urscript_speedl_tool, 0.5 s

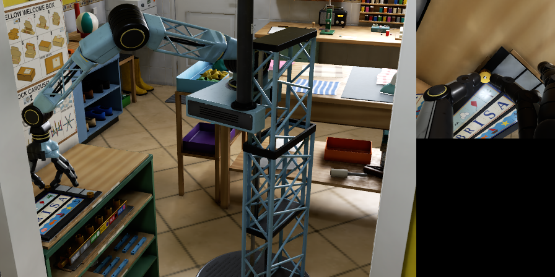R -606 921 1731, -1 100 0, 95 1 30, 16, tips 0 -21 175, 30 100 174, 0 18 178, -30 100 174. Base. Camera 978, 0 40 92, 100 1 0

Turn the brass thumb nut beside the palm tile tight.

speedl(in_tool([-0.003, 0.000, 0.001, 0.00, -0.01, 0.48]), a=5)
rq_move(215)
set_thumb([0.000, -0.014, 0.000])
set_index([0.000, 0.000, 0.000])
set_middle([0.000, 0.012, -0.001])
set_ring([0.000, 0.000, 0.000])
set_base([0.000, 0.000, 0.000])
